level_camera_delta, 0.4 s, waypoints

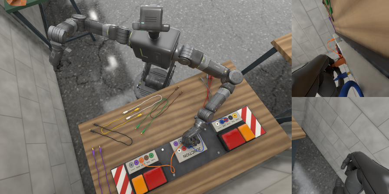R -549 740 447, 0 100 0, -72 0 -70, 15, tips 17 26 106, 17 68 108, 6 43 74, -10 40 67, -22 39 60. L 240 880 -44, 8 31 -95, 100 0 8, 1, tips 18 -35 107, 18 -57 109, 7 -46 62, -10 -43 55, -22 -42 50. Base. Camera 1781, -3 95 31, 100 4 0

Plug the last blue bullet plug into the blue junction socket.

R500500500500500500499t500500500i500500499m500500499r500500500l501500499 L499504502502500499499t504471477i507528475m500501500r500500500l500500501 B500500500
